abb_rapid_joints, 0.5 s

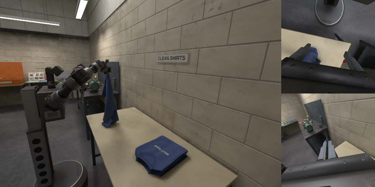R joints 140 38 -107 95 -20 24 -55, 578 -76 614, 45 84 -30, 88 -47 0, 4. L joints 132 11 -85 129 -70 39 -142, 313 51 323, 0 0 -100, 0 100 0, 110. Torso joints 693. Base. Camera 203 -1465 722, 48 85 -24, 87 -49 2
T_ROB_R: MoveAbsJ [139.9,38.3,-107.0,94.7,-19.8,24.1,-55.0], vmax, fine, tool0;
T_ROB_R: g_MoveTo 4.1;
T_ROB_L: MoveAbsJ [132.4,10.7,-84.9,129.0,-69.6,39.3,-142.3], vmax, fine, tool0;
T_ROB_L: g_MoveTo 110.0;
Set_torso [692.7];
Set_base [0.0,0.0,0.0];

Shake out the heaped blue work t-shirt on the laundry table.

T_ROB_R: MoveAbsJ [139.7,38.4,-106.9,94.8,-19.5,23.9,-55.0], vmax, fine, tool0;
T_ROB_R: g_MoveTo 5.7;
